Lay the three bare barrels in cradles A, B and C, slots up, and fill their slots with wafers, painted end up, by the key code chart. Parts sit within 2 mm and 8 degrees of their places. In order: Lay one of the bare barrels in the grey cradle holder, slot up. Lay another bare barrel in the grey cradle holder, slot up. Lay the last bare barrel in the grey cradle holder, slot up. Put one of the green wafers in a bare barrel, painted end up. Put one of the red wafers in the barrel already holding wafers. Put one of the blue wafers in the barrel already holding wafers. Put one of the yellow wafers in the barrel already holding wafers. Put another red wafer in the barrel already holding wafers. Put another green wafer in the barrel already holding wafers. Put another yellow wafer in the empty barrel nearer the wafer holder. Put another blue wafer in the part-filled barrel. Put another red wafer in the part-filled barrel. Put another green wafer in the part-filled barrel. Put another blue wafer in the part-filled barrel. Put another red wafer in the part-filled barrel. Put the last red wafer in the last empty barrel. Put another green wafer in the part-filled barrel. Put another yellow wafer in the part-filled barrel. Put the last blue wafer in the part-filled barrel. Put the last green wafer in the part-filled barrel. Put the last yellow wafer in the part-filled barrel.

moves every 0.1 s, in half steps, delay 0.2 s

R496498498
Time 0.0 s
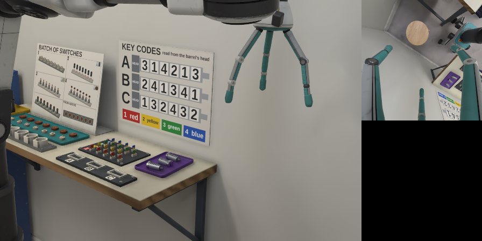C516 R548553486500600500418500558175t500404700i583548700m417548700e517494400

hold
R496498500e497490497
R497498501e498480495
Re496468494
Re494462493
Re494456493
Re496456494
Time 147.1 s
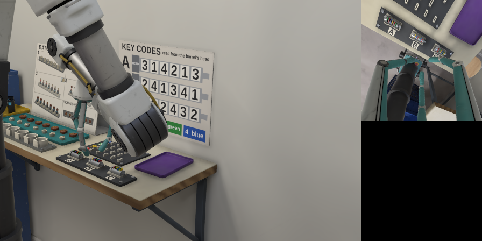C516 R439607538500600500577500436045t500471700i525514700m475514699e479566463

hold
hold
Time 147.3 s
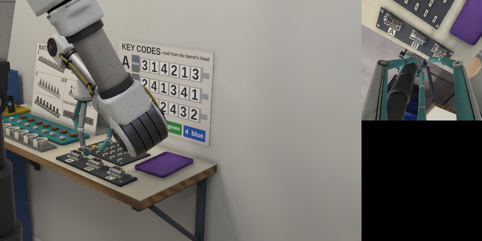C516 R439607538500600500577500436045t500471700i525514700m475514699e479566463

done
